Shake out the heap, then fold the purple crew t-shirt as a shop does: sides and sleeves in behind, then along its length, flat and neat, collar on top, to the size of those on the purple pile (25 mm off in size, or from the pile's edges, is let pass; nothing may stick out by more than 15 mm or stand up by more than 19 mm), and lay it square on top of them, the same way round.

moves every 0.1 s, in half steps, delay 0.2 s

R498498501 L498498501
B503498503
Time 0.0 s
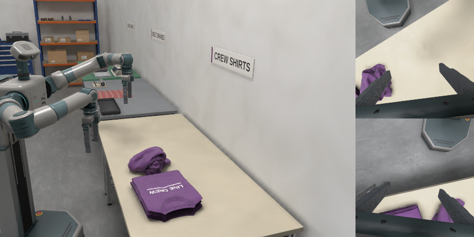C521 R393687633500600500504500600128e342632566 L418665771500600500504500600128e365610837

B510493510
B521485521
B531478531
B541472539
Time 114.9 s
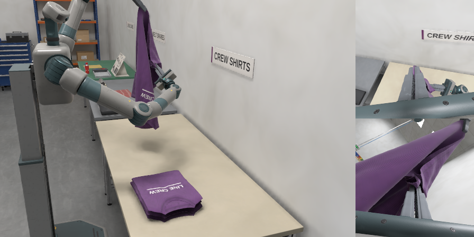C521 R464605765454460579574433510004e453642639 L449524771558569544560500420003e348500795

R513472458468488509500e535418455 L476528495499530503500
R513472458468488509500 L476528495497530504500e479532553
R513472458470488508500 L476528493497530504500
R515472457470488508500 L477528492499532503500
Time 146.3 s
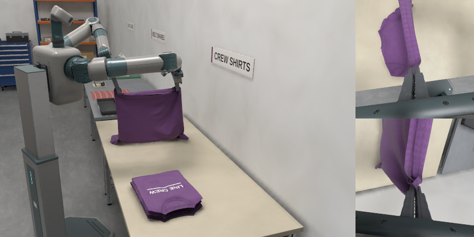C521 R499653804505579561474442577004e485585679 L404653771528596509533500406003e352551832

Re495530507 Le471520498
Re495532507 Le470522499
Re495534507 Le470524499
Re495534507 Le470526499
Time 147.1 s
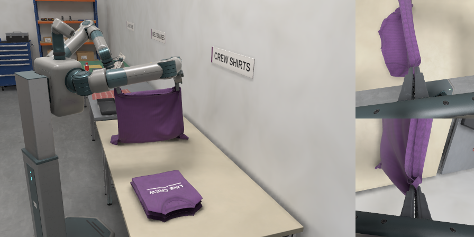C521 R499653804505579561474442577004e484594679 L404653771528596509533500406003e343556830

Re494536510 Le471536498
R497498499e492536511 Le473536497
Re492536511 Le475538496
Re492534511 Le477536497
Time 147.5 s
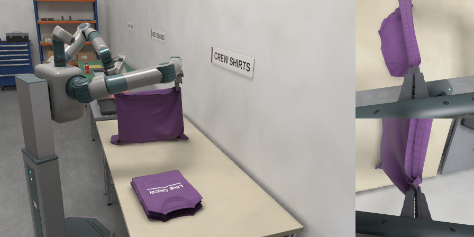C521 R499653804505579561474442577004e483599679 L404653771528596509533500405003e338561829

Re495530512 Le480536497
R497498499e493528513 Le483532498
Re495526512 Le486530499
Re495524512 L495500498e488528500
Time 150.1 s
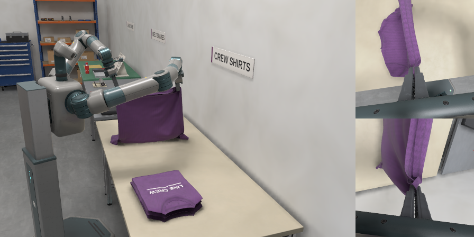C521 R499653804505579561474443578004e478610680 L405653770528596510532500405003e334573829

R446498580499488498500e473502588 L462498539500488500500e454508524 B498498476
R447498582500488500500e472506589 L462500542501488502500e455510525 B498498475
R447498582502488499500e472510589 L461500540501486502500e455510525 B498498475
R445496583502488499500e471510587 L462498539501486502500e455510525 B498498475
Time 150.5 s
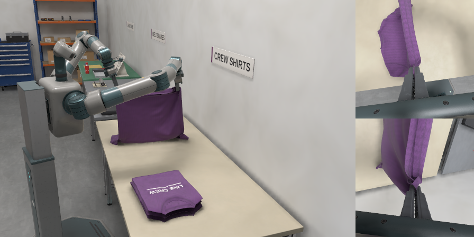C521 R499653804505580560474443578004e474610681 L404653770528595509532500405003e335574831

R447498582502488499500e469510588 L461498538500486500500e454512524 B498498475
R446496580502488499500e467510589 L461498538501488502500e456512527 B498498476
R448498579502488499500e466512587 L461498538501488502500e456514527 B498498477
R451498576502488499500e465512586 L463498537501488502500e459514525 B498498478
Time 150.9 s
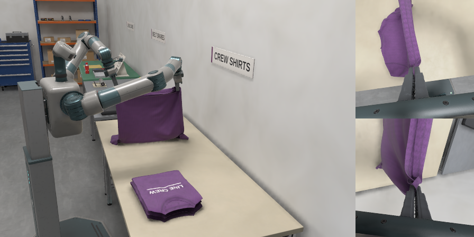C521 R499653804505580560474443578004e469611683 L404653770528596509532500405003e338576833

R455498571502488499500 L466498533500488500500e460516522 B498498478
R456498565502490499500 L469498531500488500500e464516522 B499498480
R461498561502490499500 L472498527501490502500e469514522 B499498482
R464498554501492497500 L475498525501492502500e471512518 B499498484
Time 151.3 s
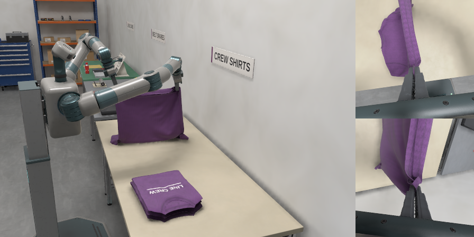C521 R498653805504580560473443577004e463612686 L404653771528596509533500405003e339578835

R467498548501494497500 L478498522501492502500e473510517 B498499485
R470496540501494497500 L478498519500492500500e476510514 B499499487
R475496532 L481498515 B499499490
R482498526500496500500 L485498511501496502500 B500499493
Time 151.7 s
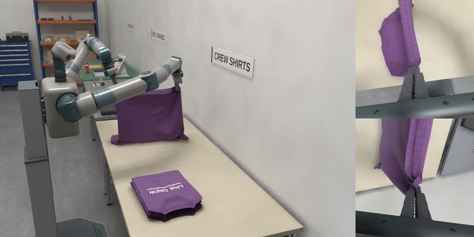C521 R498653806504579561473443577004e459613688 L404653771528596509533500406003e340579836

R489500517 L491498505 B500500495
L494498501501498502500
hold
R496496497502500499500
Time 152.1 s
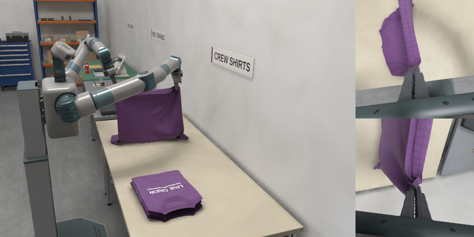C521 R497653806504580560473443577004e456613691 L403653772528596510533500406003e341580837

hold
hold
hold
hold
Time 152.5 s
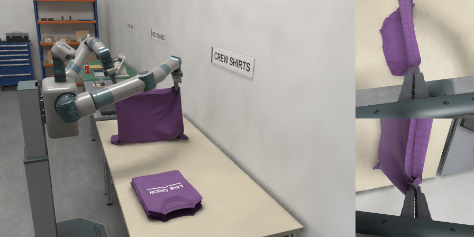C521 R497653807504579561473443577004e455614691 L403653772528596510534500406003e341580837

hold
R500504488 L500504488
R502512478 L503512480501500502500
R508524466499502498500 L508524468499500503500
R514534456 L513534458500500504500
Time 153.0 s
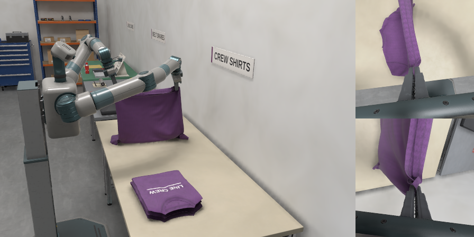C521 R497653807504579561472442577004e456614691 L403653772528596510534500406003e341580837

R519542448 L514542451498500505500
R519546444499500498500 L515546446498500505500
R518548442497500499500 L515548444498500505500
R518548442496500497500 L516550443497500504500e576500464
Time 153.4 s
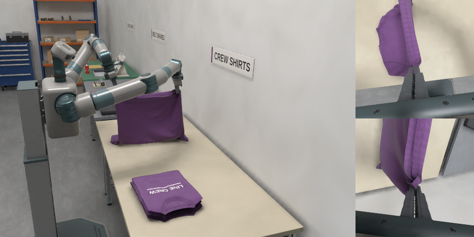C521 R499658801505580560473443577004e460615684 L405658767526596510534501406003e349579833

R518550442 L516550443497500504500e577502462
R520550441496500497500 L516550443497500504500e577506462
R520548441 L516550443498500505500e579508461
R520548441497500499500 L516550443497500506500e577514457
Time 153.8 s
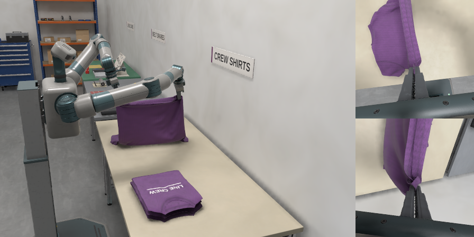C521 R502666793506581559472444578004e464619675 L408666758523597509534501406003e361578827

R520550441497500499500 L516550443
R518550442 L516550443497500504500
R521548443496500497500 L516550443497502504500
R520548441 L516550443498502505500
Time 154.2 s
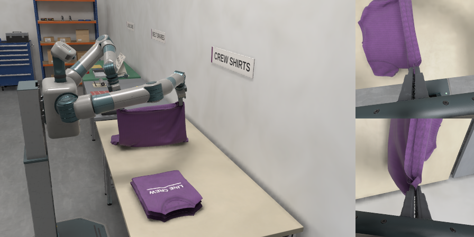C521 R505675784506581558472446579004e467622666 L411675749520598508534501406003e374579819

R518550442 L516550443497500506500
R518550442497500499500 L517550445
R519550444497500499500 L517548445497500504500
R519548444 L515550446497500504500e561534453
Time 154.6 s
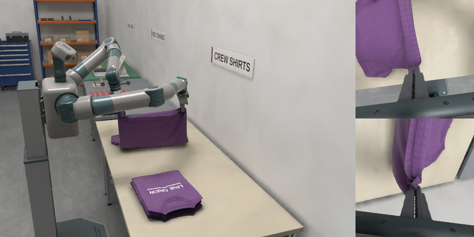C521 R509683775506582557472447580004e470627658 L414683741518598507533501406003e386583811

R519550444496502497500 L515548446497500504500e558534452
R519548444 L515550444497500506500e556538453
R519550444496500497500 L515550446e554540454
R519550444496500497500 L515550446497500504500e553544452
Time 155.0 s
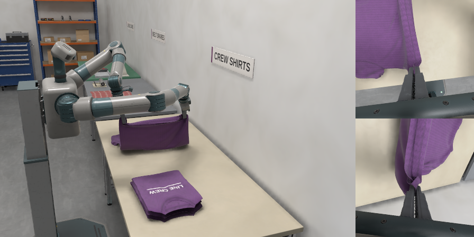C521 R512691766506583556472448581004e471631651 L417691732515599507533501406003e396587803

R519550444496500497500 L517550445497500504500e551544451
R517548445494500497500 L517550445e548544450
R517548445 L515550446497500504500e543544451
R517548445494500497500 L515548446
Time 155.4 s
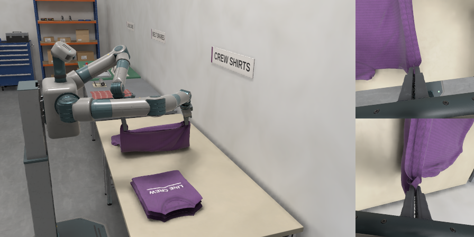C521 R515700757507584554471450582004e472635644 L420700723513599506533501406003e405593794

R519548444494500497500 L515548446
R518548446494500497500e501518481 L516548443498500501500
R518550446494502497500 L515550444
R518550446494502497500 L515550446497500504500
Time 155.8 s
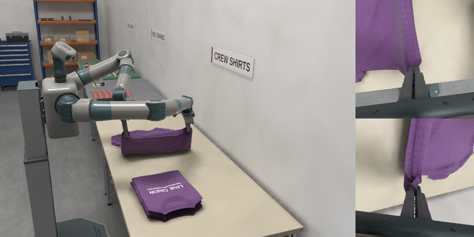C521 R518708748508585551470453583004e472638639 L423708714511599505533501406003e412600785

R518550446494502497500 L515550446
R518548446494500497500 L516548447
R518548446494500497500 L515548446
R517548445494500497500 L515548446498500501500
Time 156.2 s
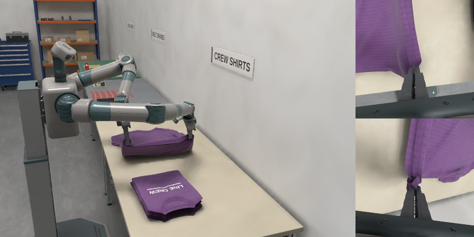C521 R521716739509587548470456585004e472641635 L426716705510599505533501406003e418607776

R518546446494500497500 L515548446497500504500
R518546446494500497500 L515550446
R516548447494500497500 L515550446
R516548447494500497500 L515548446498500501500
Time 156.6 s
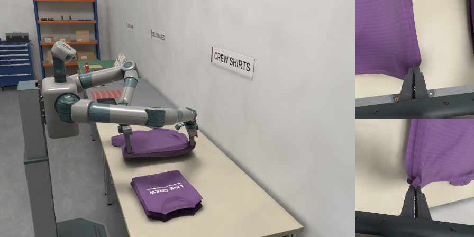C521 R525724730510589545470459586004e471645630 L429724697508600504533501406003e422615767

R515546448494502497500 L515546448498500501500
R515542453494502497500 L514542451e511558466
R513534461494500497500 L513536461498500501500e509562479
R509526472 L509528470e507556487
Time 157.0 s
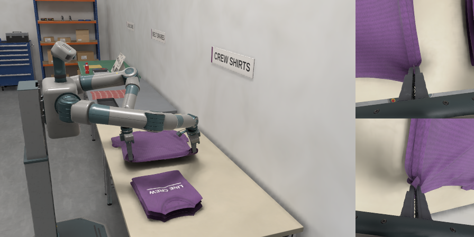C521 R528733721511590542469463587004e471649627 L432733688507600504533501406003e424623759

R504516482 L504516482498500501500e504542495
Le502524499
hold
hold
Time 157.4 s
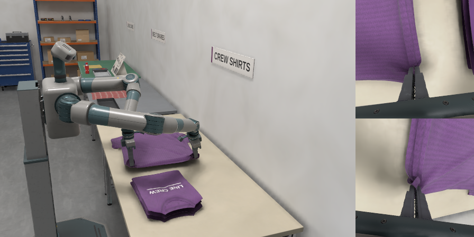C521 R530738716512591540469465588004e470651625 L434738682506600503533501406003e425632755

hold
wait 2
R500500500 L497502499
R500502500 L497504499
R500506500 L497508499
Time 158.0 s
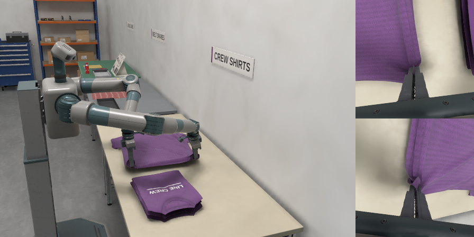C521 R530738715512591540469465588004e470651625 L435738682506600503533501406003e425633755

R498508501 L497510499
R498508501 L497512499
R498510501 L497514499
R497510499 L496514500
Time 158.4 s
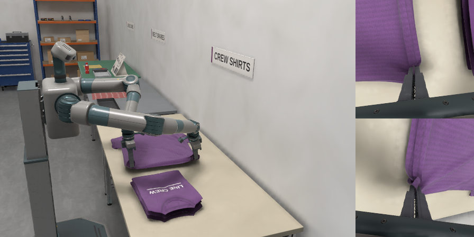C521 R530740715512591540469465588004e470652625 L435740682506600503533501406003e426634755

R497510499 L496514500e501530506
R497510499 L497514499e501536513
R499510498 L497514499e501538511
R498512501e498514508 L497514499e500536509
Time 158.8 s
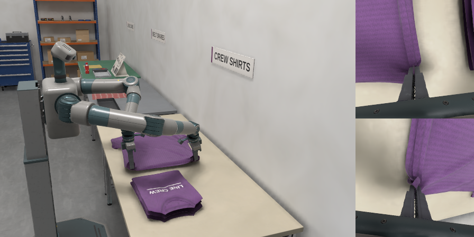C521 R530742715512591540469465588004e470653625 L435742681506600503533501406003e426636755

R500510500e503508514 L497512499
R500510500 L497512499
R499510498 L497514499
R497510499 L497512499
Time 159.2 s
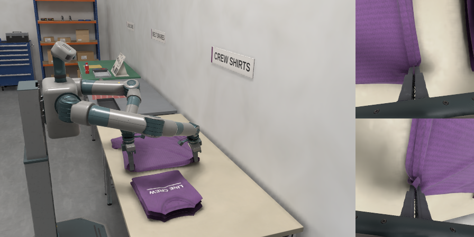C521 R530744715512591540469465588004e470654626 L435744681506600503533501406003e426641756

R497510499 L497514499
R497512499 L497514499
R498510501 L497514499
R498510501 L497514499
